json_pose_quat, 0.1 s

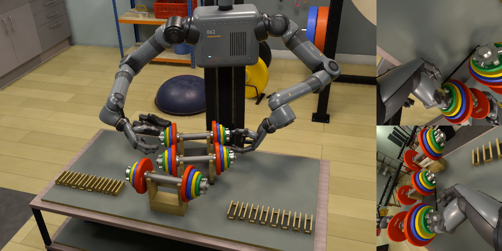R 445 -311 865, -12 97 -22, 86 -1 -52, 56, tips 16 10 124, 27 83 124, 6 83 124, -13 40 66. L 446 8 846, -19 -98 -5, -5 -4 100, 56, tips 17 -11 124, 27 -83 124, 6 -83 125, -13 -40 66. Base. Camera 1735 -97 1727, -85 -5 -53, -2 100 -6
{"right": {"position": [0.445, -0.311, 0.865], "rotation": [0.563, -0.659, -0.420, -0.269], "gripper": 0.056, "thumb": [0.016, 0.010, 0.124], "index": [0.027, 0.083, 0.124], "middle": [0.006, 0.083, 0.124], "ring": [-0.013, 0.040, 0.066]}, "left": {"position": [0.446, 0.008, 0.846], "rotation": [0.687, 0.719, -0.087, -0.052], "gripper": 0.056, "thumb": [0.017, -0.011, 0.124], "index": [0.027, -0.083, 0.124], "middle": [0.006, -0.083, 0.125], "ring": [-0.013, -0.040, 0.066]}, "base": [0.000, 0.000, 0.000]}

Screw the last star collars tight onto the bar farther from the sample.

{"right": {"position": [0.432, -0.308, 0.854], "rotation": [0.570, -0.659, -0.417, -0.260], "thumb": [0.016, 0.011, 0.123], "middle": [0.006, 0.084, 0.124]}, "left": {"position": [0.427, 0.007, 0.852], "rotation": [0.696, 0.704, -0.004, -0.144], "gripper": 0.055, "middle": [0.006, -0.084, 0.125]}}
